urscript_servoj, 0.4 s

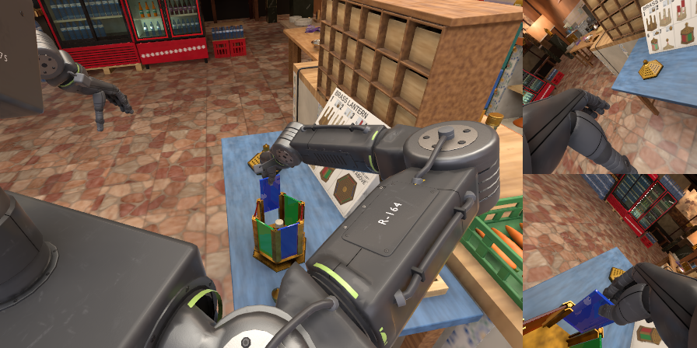R joints 104 33 -115 101 74 -34 37, 561 -32 210, 6 6 -100, 73 68 8, 0, tips 13 33 105, 20 45 106, 5 45 105, -9 36 47, -18 35 43. L joints -9 114 24 115 96 -61 38, 478 338 386, 0 0 -100, -100 0 0, 81, tips 13 10 103, 18 -89 104, 3 -90 105, -11 -90 102, -24 -88 86. Torso joints 773. Base. Camera 0 -252 683, 73 32 -60, 36 -93 -6
servoj([1.8157, 0.5740, -2.0002, 1.7576, 1.2908, -0.5939, 0.6448]) # right
rq_move(255) # right
set_thumb([0.013, 0.033, 0.105]) # right
set_index([0.020, 0.045, 0.106]) # right
set_middle([0.005, 0.045, 0.105]) # right
set_ring([-0.009, 0.036, 0.047]) # right
set_little([-0.018, 0.035, 0.043]) # right
servoj([-0.1631, 1.9964, 0.4172, 2.0106, 1.6679, -1.0589, 0.6678]) # left
rq_move(0) # left
set_thumb([0.013, 0.010, 0.103]) # left
set_index([0.018, -0.089, 0.104]) # left
set_middle([0.003, -0.090, 0.105]) # left
set_ring([-0.011, -0.090, 0.102]) # left
set_little([-0.024, -0.088, 0.086]) # left
set_torso([0.773])
set_base([0.000, 0.000, 0.0000])

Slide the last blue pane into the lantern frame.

servoj([1.6916, 0.5472, -2.0386, 1.7146, 1.0992, -0.5199, 0.7541]) # right
set_thumb([0.015, 0.045, 0.100]) # right
set_index([0.018, 0.039, 0.103]) # right
set_middle([0.004, 0.040, 0.102]) # right
servoj([-0.1610, 1.9973, 0.4187, 2.0092, 1.6712, -1.0616, 0.6660]) # left
set_torso([0.772])
set_base([0.000, 0.000, 0.0003])
